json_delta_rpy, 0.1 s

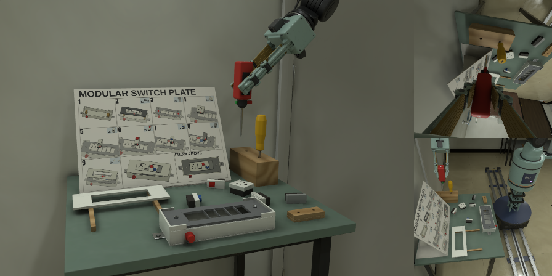R 350 -770 281, 72 0 -70, -2 100 -2, 41. Camera 812 219 344, -33 -92 -20, -94 33 1

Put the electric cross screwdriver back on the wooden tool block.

{"arm": {"position": {"x": -10.8, "y": -11.7, "z": -8.9}, "rotation": {"roll": 0.3, "pitch": 0.1, "yaw": 0.2}, "grip": 0.17}}
